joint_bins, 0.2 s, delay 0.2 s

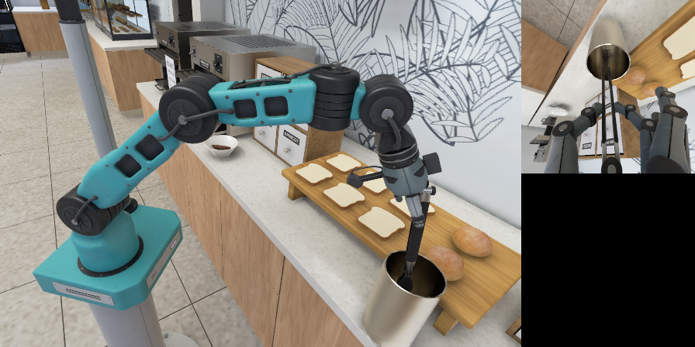R joints -1 40 49 1 62 -91, 709 2 346, 49 -1 -87, 0 100 -1, 11, tips 0 -14 121, 19 66 121, 0 13 122, -19 66 121. Camera 502 -450 685, -15 82 -55, 98 21 5

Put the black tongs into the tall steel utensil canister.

128 141 125 127 124 129 0 128 128 128 128 128 128 128 128 128 128 128 128
